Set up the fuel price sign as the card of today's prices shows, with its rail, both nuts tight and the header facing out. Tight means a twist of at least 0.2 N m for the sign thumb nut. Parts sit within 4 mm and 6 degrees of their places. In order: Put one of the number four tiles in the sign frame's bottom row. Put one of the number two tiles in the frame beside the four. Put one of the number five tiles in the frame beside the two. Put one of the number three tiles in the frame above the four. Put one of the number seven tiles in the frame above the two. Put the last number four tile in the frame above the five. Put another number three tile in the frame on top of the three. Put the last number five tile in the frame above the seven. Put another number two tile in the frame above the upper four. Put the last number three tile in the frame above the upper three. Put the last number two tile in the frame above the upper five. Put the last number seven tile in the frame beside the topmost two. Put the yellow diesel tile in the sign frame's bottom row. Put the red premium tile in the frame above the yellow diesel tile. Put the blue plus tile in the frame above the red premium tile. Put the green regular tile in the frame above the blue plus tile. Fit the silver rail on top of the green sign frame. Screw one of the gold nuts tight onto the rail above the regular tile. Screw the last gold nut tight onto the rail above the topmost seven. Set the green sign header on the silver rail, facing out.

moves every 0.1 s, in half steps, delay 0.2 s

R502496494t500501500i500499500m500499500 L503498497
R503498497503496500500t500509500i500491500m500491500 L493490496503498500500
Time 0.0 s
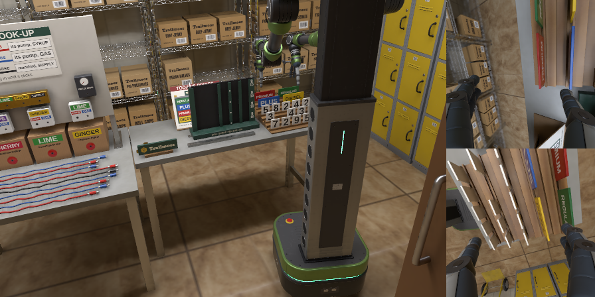C529 R601694801500600500493500600126t500425646i512574647m488574647e634611743 L547693823497588548506548412126t500575645i512426647m488426647e554634725

R501500498506492500500t500512500i500488500m500488500 L479480497507496501500
R500504503511482496500t500511500i500489500m500489500 L453460494517490502500
R499506507518472494500t500510499i500490499m500490499 L428438488526484501500
R498510511525460492500t500511500i500489500m500489500 L408418479533478502500
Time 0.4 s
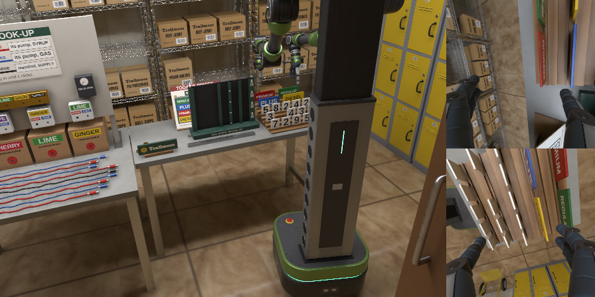C529 R601694802500600501491499600111t500435646i512564647m488564647e634611743 L545692823496587550507550414126t500575645i512426647m488426647e554635724

R498514514530450489500t500511500i500489500m500489500 L395402465538474501500
R498512517536438486500t500512500i500488500m500488500 L393396450541472504500
R500508518538430483500t500511500i500489500m500489500 L393394437541472504500
R504500514538426480500t500511500i500489500m500489500 L396398421539470504500
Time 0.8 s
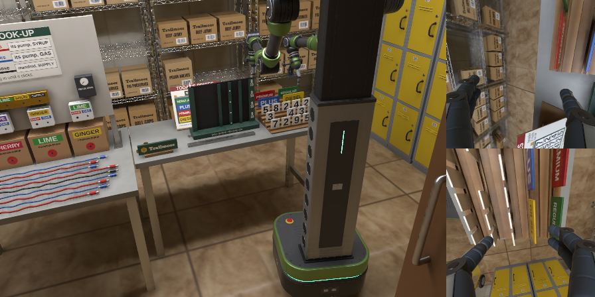C529 R600696805502599515468487594086t500447646i512551647m488551647e633617739 L530679820488577563516564425126t500575645i512426647m488426647e550641715

R508492507536424476500t500504500i500497500m500497500 L401406407536470504500
R514480496532422472500t500515498i500489499m500489499 L405418392531468503500
R520468483529422469500t500503500i500497500m500497500 L410432381529468504500
R523452470524422463500t500515497i500487498m500487498 L415450369523468501500
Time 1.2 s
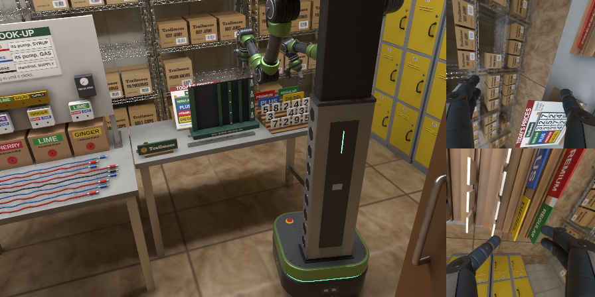C529 R601696808502592538428475564063t500460646i512540647m488540647e634632725 L511661805474560576527580446126t500575645i512426647m488426647e547651698

R527440457520424459500t500496500i500502500m500502500 L420468360518466500500
R530426444515426452500 L424486355511466499500
R533414431510428448500t500492501 L428500354507466498500
R535402419504432443500 L432514352503466497500
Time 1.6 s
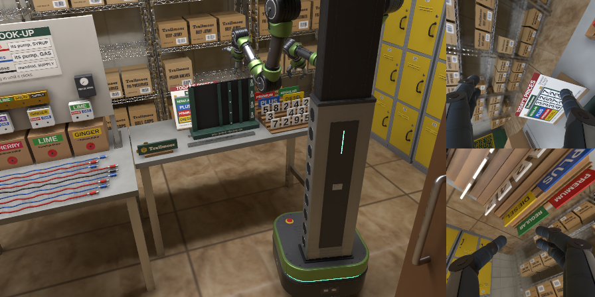C529 R604689804501587549406484529050t500466644i512534646m488534646e637642713 L499655786461551577534585460126t500575645i512426647m488426647e547655686

R537390411498436441500i500501500m500501500 L436524350500466497500
R538384404494444437500 L441534351497466495500
R539380396489450436500 L443542351494466492500
R539380394488456434500 L448548352492464491500
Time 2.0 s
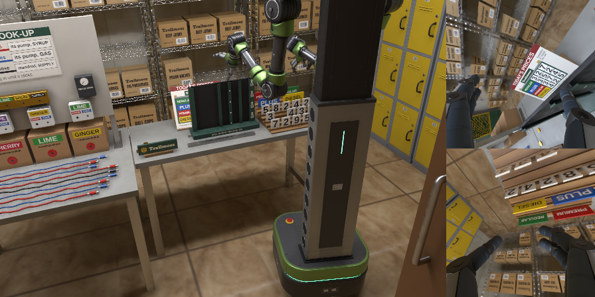C529 R609673792507585552401514491060t500461645i512538646m488538646e643650699 L488657762449551569542585469126t500575645i512426647m488426647e552658671

R537378392485460434500 L449554354489464491500
R536380391484466436500 L451560355488464490500
R534380390483470438500 L454564357486464488500
R533382388483474438500 L457568357485464487500
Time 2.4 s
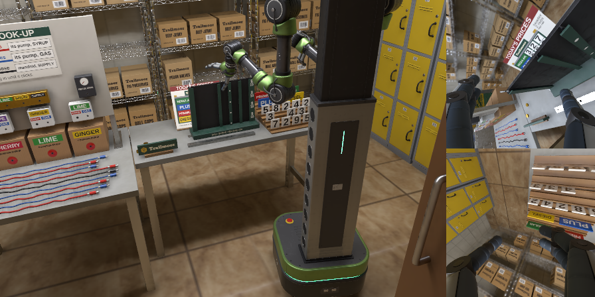C529 R616653775524582551418546465060t500461645i512538646m488538646e646654690 L479665738440556556552582474126t500575645i512426647m488426647e560659660

R533382388481474439500 L462570357486464485500
R530390394481478442500 L466572355486466485500
R528402403483480446500 L472572355486464485500
R524420423488486456500 L479572353485464484500
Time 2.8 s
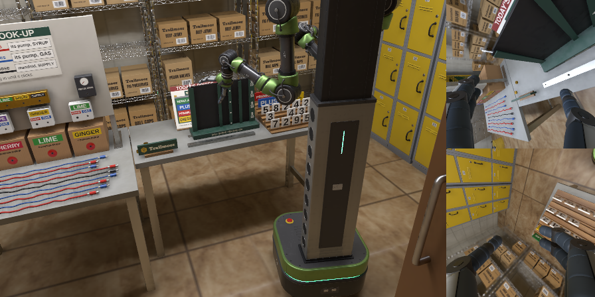C529 R622634757544575550445566449060t500461645i512538646m488538646e647655684 L472676714435565540563575480126t500575645i512426647m488426647e567658657

R518440442492488467500 L486572354486464483500
R513462464494494479500 L495570353487464484500
R507480480 L504568351487464484500
L512564354486464485500
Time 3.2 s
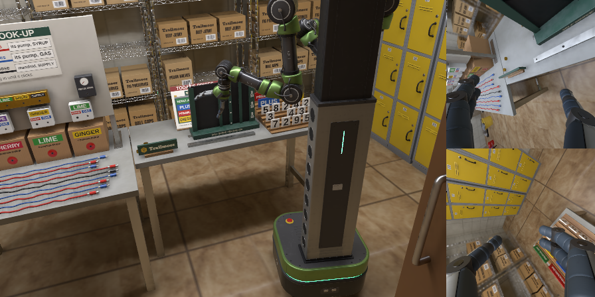C529 R626621745556566550466573441060t500461645i512538646m488538646e646656680 L469688690435573523572568488126t500575645i512426647m488426647e572658657

L519556361488464487500
L522546382488468490500
L523534409491476492500
L517520441494484495500
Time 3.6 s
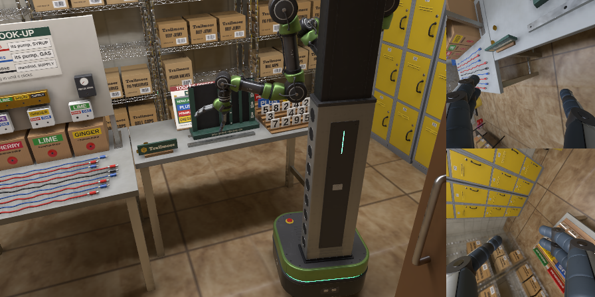C529 R626619743558565549469574440060t500461645i512538646m488538646e646655679 L471699667439579505579561499126t500575645i512426647m488426647e576657660

hold
hold
hold
hold
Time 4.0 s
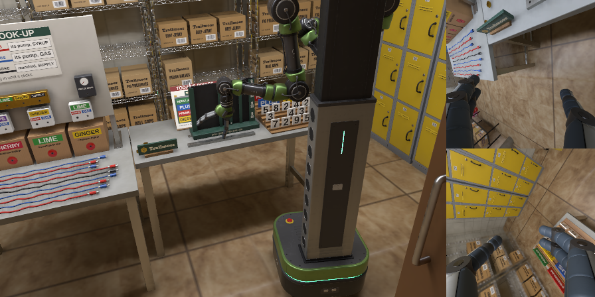C529 R626619743558565549469574440060t500461645i512538646m488538646e646655679 L473702657441581498581559504126t500575645i512426647m488426647e577657662

hold
hold
hold
R505498497 L503498497
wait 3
R503500497
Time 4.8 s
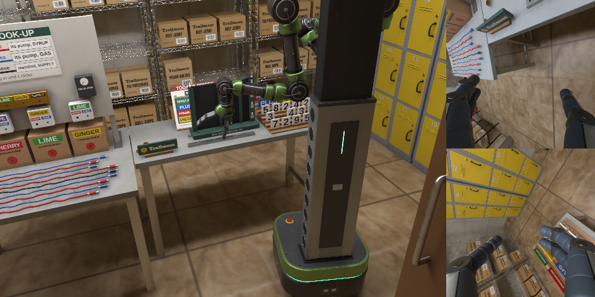C529 R627619743558565549469574440060t500461645i512538646m488538646e646656679 L473702657441581497581559504126t500575645i512426647m488426647e577657662

B500499503
B498495511
B497490523
B495485535
B494480545
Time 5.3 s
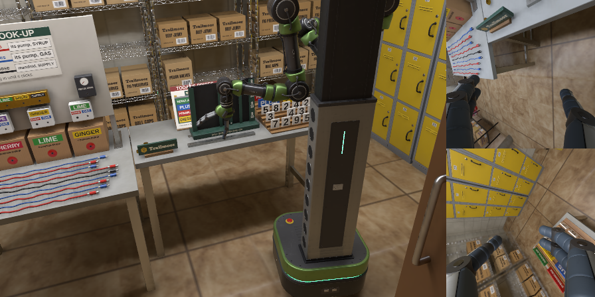C529 R626619743558565550470574439060t500461645i512538646m488538646e646656680 L474703655441581497581559505126t500575645i512426647m488426647e578657662

L505496497 B493476555
B493472564
B492469572
B491466577
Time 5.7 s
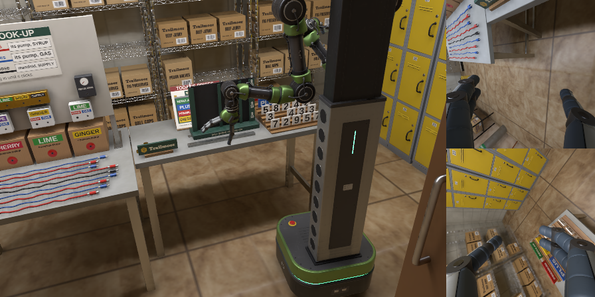C529 R622619742551565556477574436060t500461645i512538646m488538646e650656681 L481702636442581490579559515126t500575645i512426647m488426647e584657656

B491465581
B491464583
B491464584
B491464583
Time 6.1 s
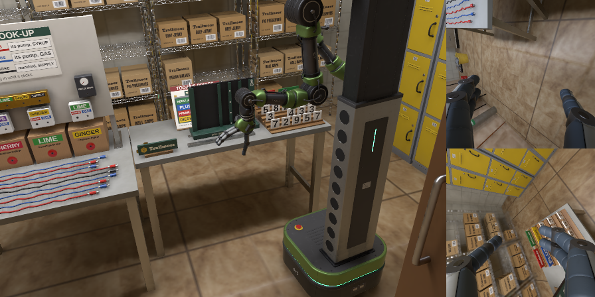C529 R614619739536565567493574433060t500461645i512538646m488538646e656656687 L503702602446581476574559534126t500575645i512426647m488426647e600657645

B491465580
B491467576
B492470569
B493473562
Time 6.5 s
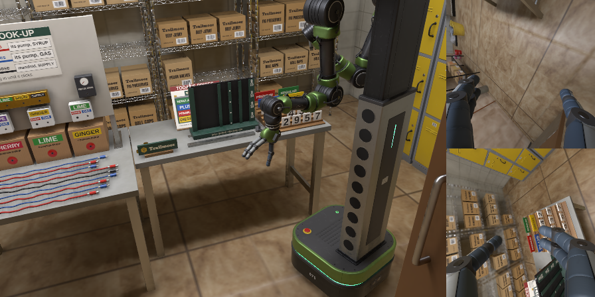C529 R608619735521565573507574433060t500461645i512538646m488538646e659656692 L527702578452581466565559548126t500575645i512426647m488426647e611657640

B494477552
B495482542
B496487531
B497492520
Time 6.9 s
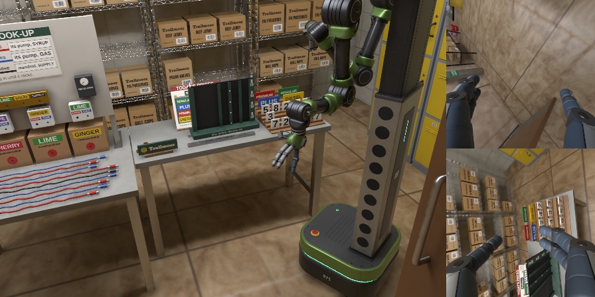C529 R604619730507565576520574435060t500461645i512538646m488538646e662656698 L555702561460581457555559560126t500575645i512426647m488426647e625657638

hold
hold
hold
hold
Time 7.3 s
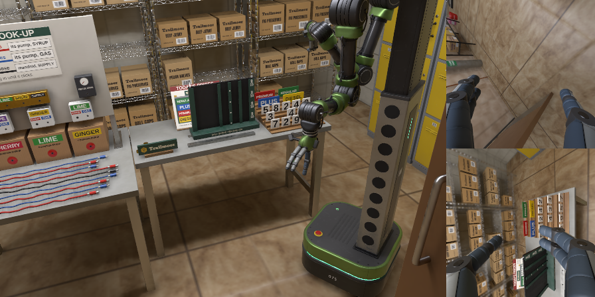C529 R602619728503565576523574436060t500461645i512538646m488538646e662656699 L562702557462581455552559562126t500575645i512426647m488426647e628657637

hold
hold
hold
R504504501 L503504500
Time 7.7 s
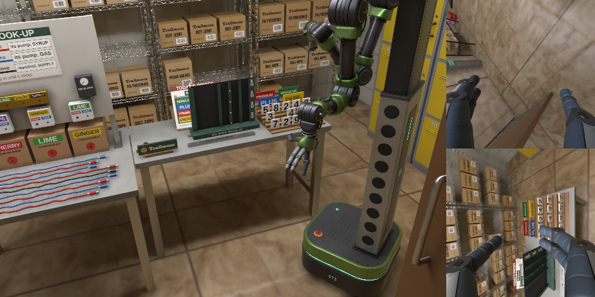C529 R602619728503565576523574436060t500461645i512538646m488538646e662656699 L561702557462581455552559562126t500575645i512426647m488426647e628657637

R503514500e500514500 L503512500e500514500
R503526500e500526500 L503524500e500526500
R503538500e498540499 L502536501e500542500
R503546500e498548499 L502546501e500548500
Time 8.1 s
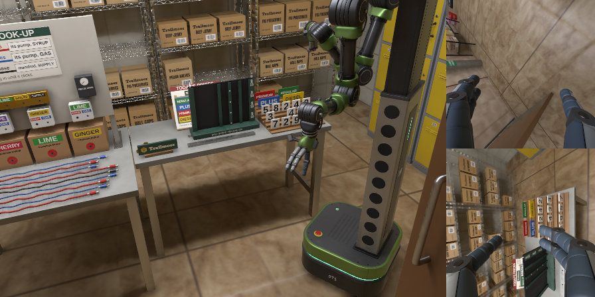C529 R602620728503565576523574436060t500461645i512538646m488538646e662656699 L561703557462581455552559562126t500575645i512426647m488426647e628657637

R503556500e504554501 L502558501e500552500
R503564500e507556504 L503564500e502554501
R504562501e506556502 L503562500e502554501
R503558503e502556501 L503556500e500554500
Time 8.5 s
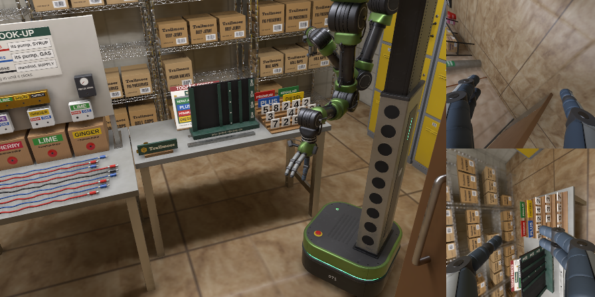C529 R602627728503565576523574436060t500461645i512538646m488538646e662663699 L561710557462581455552559562126t500575645i512426647m488426647e628664637

R503554503e500556500 L503552500e500556500
R502554501e500556500 L502554501e500556500
R503556500e500556500 L502556501e500556500
R503558500e502556501 L502558501e500556500
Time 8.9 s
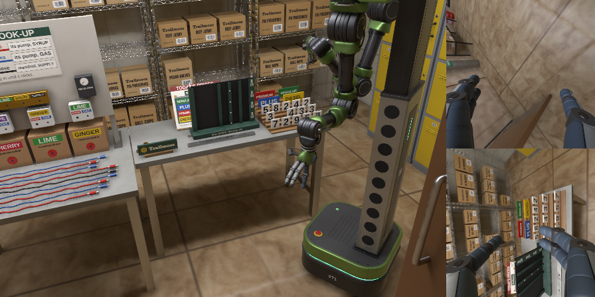C529 R602637728503565576523574436060t500461645i512538646m488538646e663672700 L562720557462581455552559562126t500575645i512426647m488426647e628673637

R503556500e500556500 L503554500e500556500
R503556500e500556500 L503554500e500556500
R503554500e498556499 L503552500e500556500
R503556500e500556500 L503554500e500556500
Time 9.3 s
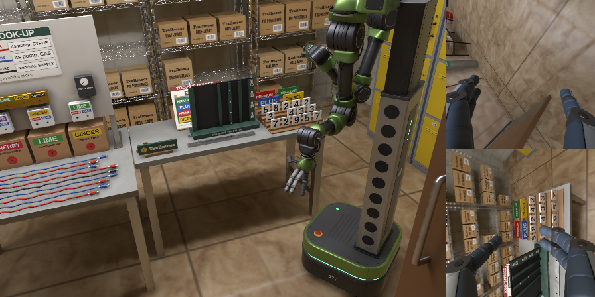C529 R602647728503565576523574436060t500461645i512538646m488538646e663681700 L561729557462581455552559562126t500575645i512426647m488426647e628682638

R504554501e500556500 L502554501e500556500
R504554501e500556500 L502554501e500556500
R504556501e500556500 L502556501e500556500
R503554500e498556499 L503552500e500556500
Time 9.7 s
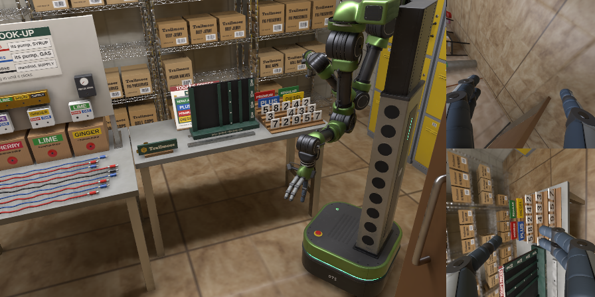C529 R602656728503565576523574436060t500461645i512538646m488538646e663690700 L562738557462581455552559562126t500575645i512426647m488426647e628691638

R503554500e498556499 L503552500e500556500
R503554500e498556499 L503554500e500556500
R502554501e498556499 L500554500e500556500
R502554501e500556500 L500554500e500556500
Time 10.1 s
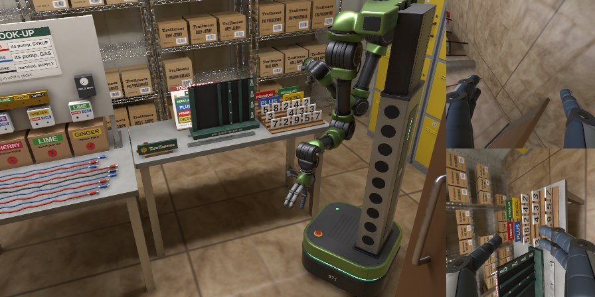C529 R602666728503565576523574436060t500461645i512538646m488538646e663702700 L562748557462581455552559562126t500575645i512426647m488426647e628703638

R502554501e500556500 L500554500e500556500
R503554500e500556500 L503554500e500556500
R503554500e500556500 L503554500e500556500
R503550500e498554499 L503550500e500556500
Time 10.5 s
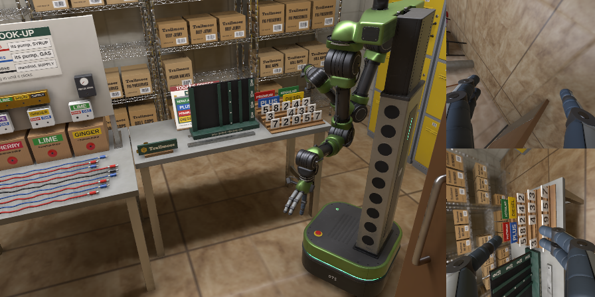C529 R602673728503565576523574436060t500461645i512538646m488538646e663708700 L561756557462581455552559562126t500575645i512426647m488426647e628709637

R503544500e493552496 L502544501e500554500
R503534500e493544496 L502532501e498546499
R503522500e494530498 L502520501e498532499
hold
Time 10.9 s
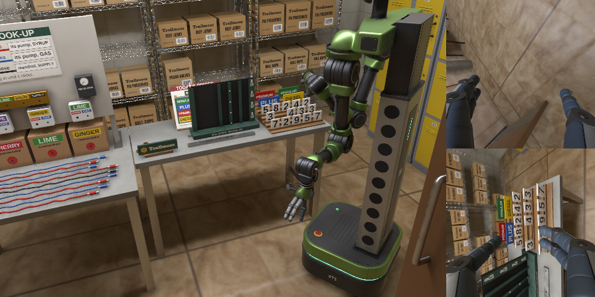C529 R602683728503565576523574436060t500461645i512538646m488538646e662719699 L562766557462581455552559562126t500575645i512426647m488426647e628720637

hold
hold
R501506511494498500500t500503500i500497500m500497500
R498514524487498502500t500512500i500488500m500488500
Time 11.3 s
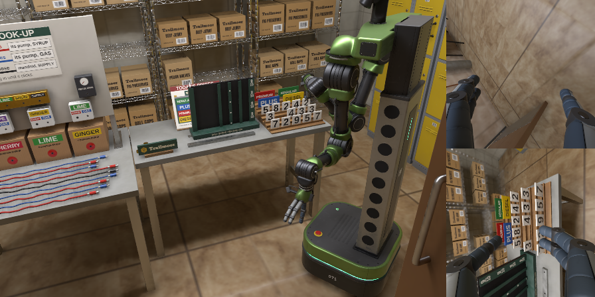C529 R602685728503565576523574436060t500461645i512538646m488538646e662721699 L562767557462581455552559562126t500575645i512426647m488426647e628722637

R493528542478494507500
R489540559468492510500t500512500i500488500m500488500
R486556580457488513500t500512500i500488500m500488500
R483568599447486515500t500503500i500498500m500498500
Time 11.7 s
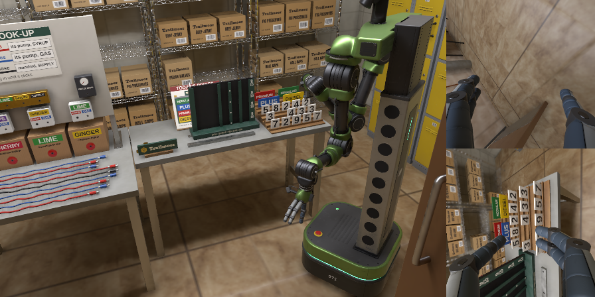C529 R601687731502569572523570433043t500469645i512530647m488530647e662721700 L562767557462581455552559562126t500575645i512426647m488426647e628722637

R484578613439486519500t500512496i500490497m500490497
R485584622435484523500t500504500i500495500m500495500
R487590626431484528500t500510497i500492498m500492498
R488592624431484531500t500498502i500501501m500501501
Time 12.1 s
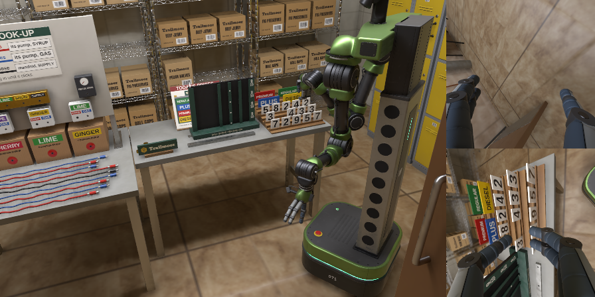C529 R598697745492586551524551418025t500479645i512521646m488521646e664722707 L562767557462581455552559562126t500575645i512426647m488426647e628722637

R490588616433484532500t500504499i500496499m500496499 L501500498
R495582604437486533500t500512495i500489497m500489497
R498574588447490531500t500501500i500499500m500499500 L501500498
R501566572457494529500t500494503i500504502m500504502
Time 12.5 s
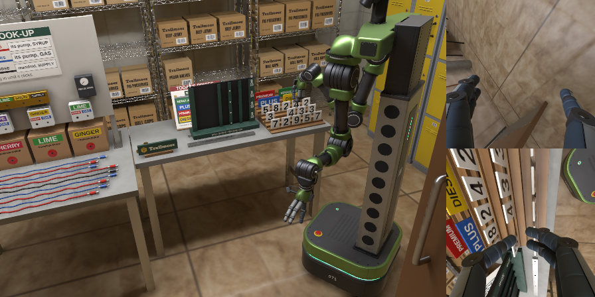C529 R594712764477596514527520406015t500484644i512516645m488516645e669723716 L562767557462581455552559562126t500575645i512426647m488426647e628722637

R504560551470496522500
R504552532483498514500
R503536515491500508500
R500518506497500503500
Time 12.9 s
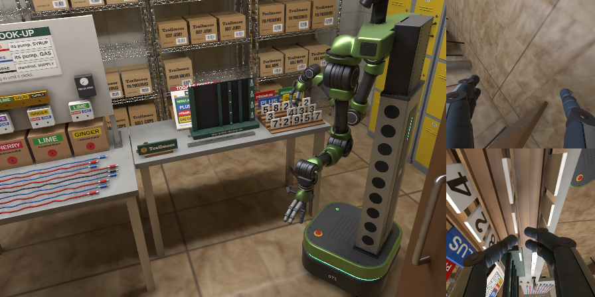C529 R593724776463592486530498405014t500484645i512515646m488515646e672723721 L562767557462581455552559562126t500575645i512426647m488426647e628722637

hold
hold
hold
hold
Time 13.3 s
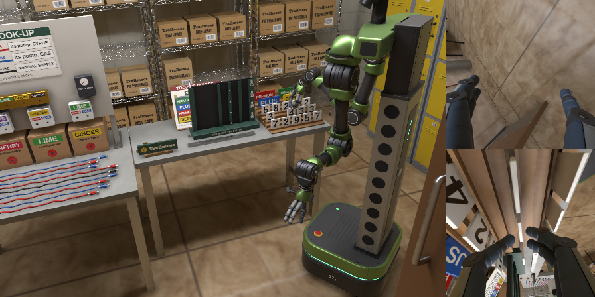C529 R593728778460590483531495405017t500482646i512517647m488517647e674723720 L562767557462581455552559562126t500575645i512426647m488426647e628722637

hold
hold
R500498497
hold
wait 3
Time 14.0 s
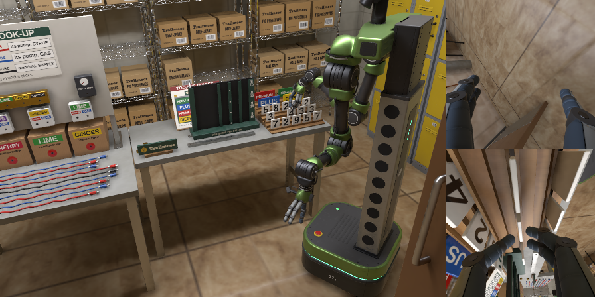C529 R593728778460590483531496405017t500482646i512517647m488517647e674723720 L562767557462581455552559562126t500575645i512426647m488426647e628722637

R503512497
R501526496
R501542496
R501548498t500505500i500496500m500496500
R501542498t500506500i500495500m500495500
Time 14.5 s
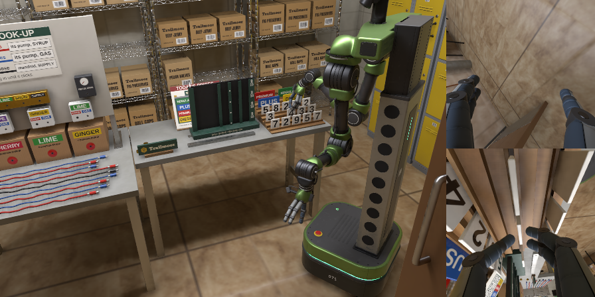C529 R593731778460590483531495405017t500482646i512517647m488517647e674723719 L562767557462581455552559562126t500575645i512426647m488426647e628722637

R503530500i500495500m500495500
Rt500506500i500495500m500495500
Rt500506500i500495500m500495500
Rt500506500i500495500m500495500
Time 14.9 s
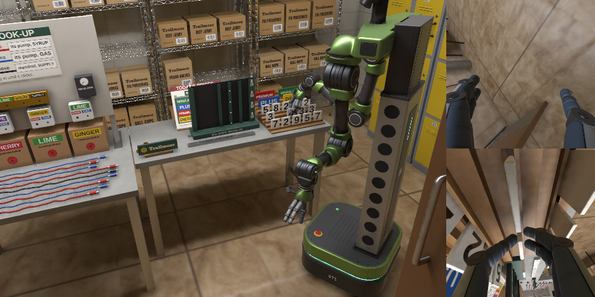C529 R593737778460590483531495405007t500488646i512512647m488512647e677724717 L562767557462581455552559562126t500575645i512426647m488426647e628722637

R501500498t500502499i500499499m500499499
Rt500504497i500497498m500496498
Rt500508496i500494497m500494497
Rt500510496i500493497m500492497
R501496498t500509496
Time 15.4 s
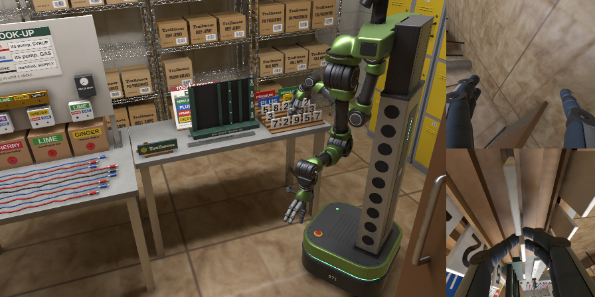C529 R593738778460590483531496405003t500490646i512510647m488511647e677724716 L562767557462581455552559562126t500575645i512426647m488426647e628722637

R501480498
R498460499
R488428495499498502500
R474404488
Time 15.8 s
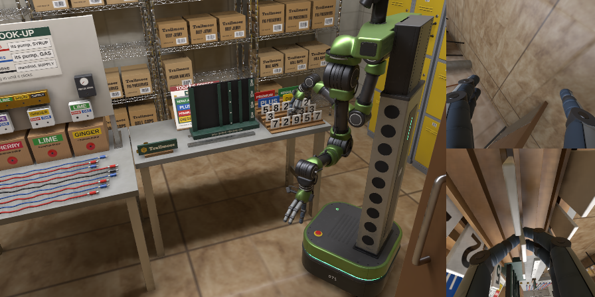C529 R593737777460590483531496405001t500492645i512510646m488510647e677724717 L562767557462581455552559562126t500575645i512426647m488426647e628722637

R443392475499496502500
R413394463499494502500
R390402450499492502500
R379406441499492502500
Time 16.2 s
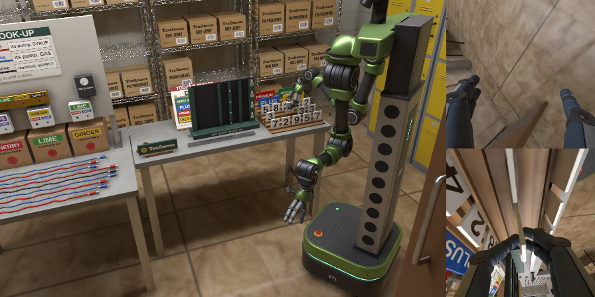C529 R589724776459590482531495405001t500491645i512510646m488510647e671722722 L562767557462581455552559562126t500575645i512426647m488426647e628722637

R378410437499494502500
R377412434
R376412436500496500500
R375412437
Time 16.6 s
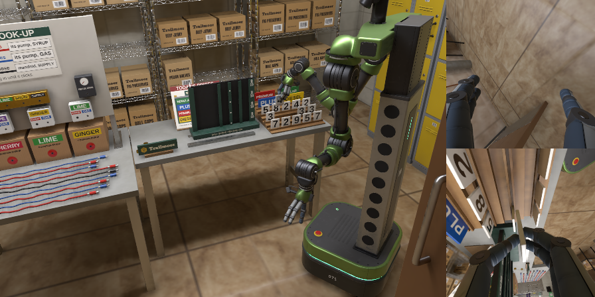C529 R571709767460589480535495407001t500491645i512510646m488510647e653717728 L562767557462581455552559562126t500575645i512426647m488426647e628722637

R374410444
R373410449503500500500
R371410457503502500500
R368408466503504500500
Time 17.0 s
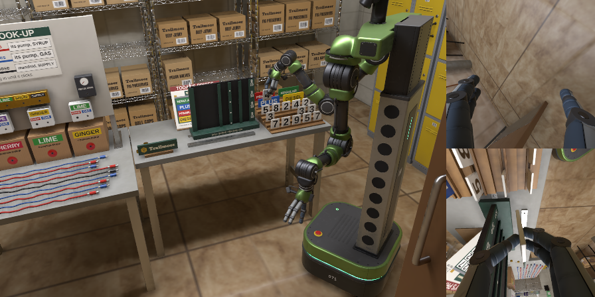C529 R550695757461590480537495407001t500491645i512510646m488510647e634707730 L562768557462581455552559562126t500575645i512426647m488426647e628722637

R366408477503506500500
R366408487502506501500
R364412499502506501500
R363418512500506503500
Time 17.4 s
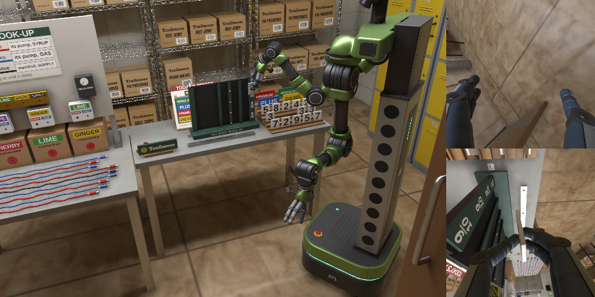C529 R526679750461590482535496406001t500491645i512510646m488510647e611686728 L561768557462581455552559562126t500575645i512426647m488426647e628722637

R369432524500506503500
R379446536
R405468540502504504500
R433484538
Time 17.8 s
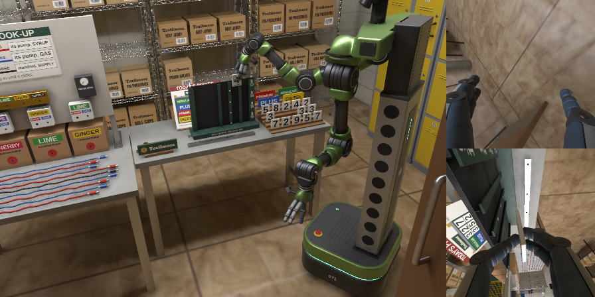C529 R506668751461591483533496406001t500491645i512510646m488510647e601668728 L561768557462581455552559562126t500575645i512426647m488426647e628722637

R465496528
hold
R498500509
hold
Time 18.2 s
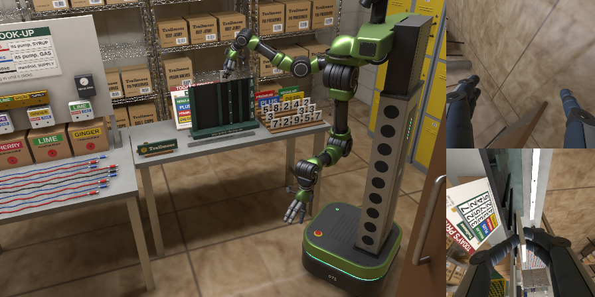C529 R492664756460590484531496405001t500491645i512510646m488510647e596651730 L561768557462581455552559562126t500575645i512426647m488426647e628722637

hold
hold
hold
hold
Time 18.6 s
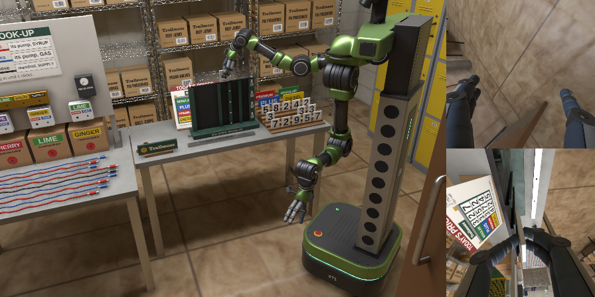C529 R492664757459590484531497405001t500491645i512510646m488510647e596651731 L561768557462581455552559562126t500575645i512426647m488426647e628722637

R504498501
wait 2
R501502511496500499500
R499508520493498496500
R495512527493498496500
R496514526
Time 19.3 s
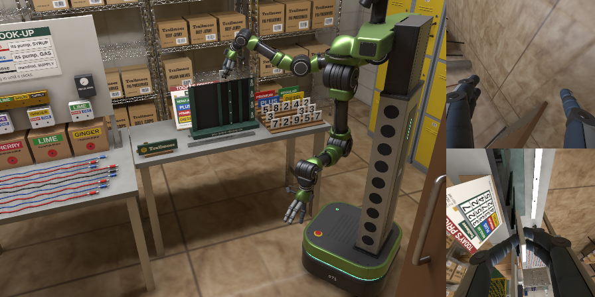C529 R492664758460590483531496405001t500491645i512510646m488510647e596650731 L561768557462581455552559562126t500575645i512426647m488426647e628722637

R499512520497500500500t500507497
R501514511
R502518504
R503526500
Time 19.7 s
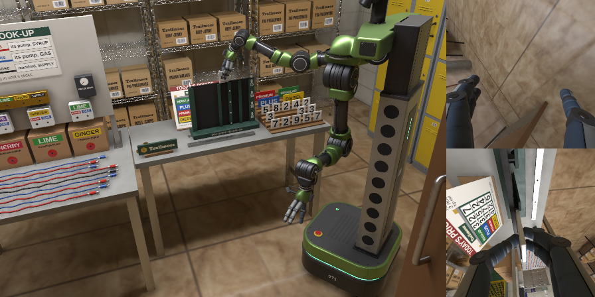C529 R490667762461590480532493405001t500491645i512510646m488510647e596646734 L561768557462581455552559562126t500575645i512426647m488426647e628722637

R504530498
R504530498
R504522498
hold
